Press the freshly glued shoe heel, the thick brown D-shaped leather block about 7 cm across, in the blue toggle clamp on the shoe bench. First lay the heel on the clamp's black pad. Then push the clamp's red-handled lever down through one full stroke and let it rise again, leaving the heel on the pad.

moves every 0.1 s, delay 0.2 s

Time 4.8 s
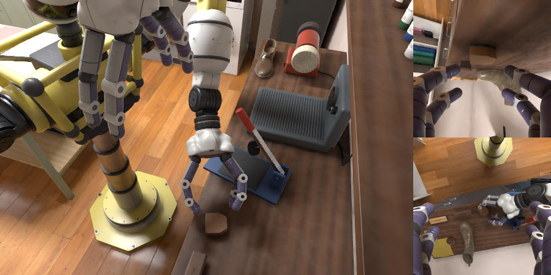C548 R469586362500600500550500586202t529383735i529616735m471616735r471384735e360539338 L508691349510556418599500512094t529560734i529440735m471440735r471560735e503557500

L502520485
L502516488
L501509493
hold
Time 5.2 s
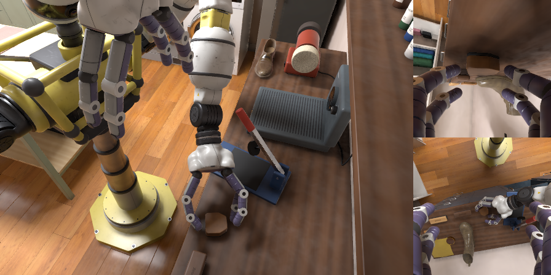C548 R469586362500600500550500586202t529383735i529616735m471616735r471384735e360539338 L509701341510556418599500512094t529560734i529440735m471440735r471560735e506565490

hold
Lt500494500i500506500m500506500r500494500
Lt500488500i500512500m500512500r500488500
Lt500488500i500512500m500512500r500488500
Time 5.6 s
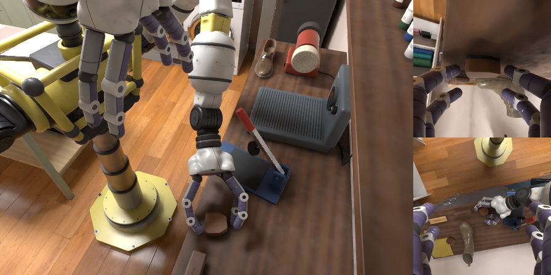C548 R469586362500600500550500586202t529383735i529616735m471616735r471384735e360539338 L509702340510556418599500512094t529560734i529440735m471440735r471560735e507567488

Lt500488500i500512500m500512500r500488500
Lt500488500i500512500m500512500r500487500
Lt500502500i500501500m500512500r500487500
Lt500495499i500508498m500506499r500494499
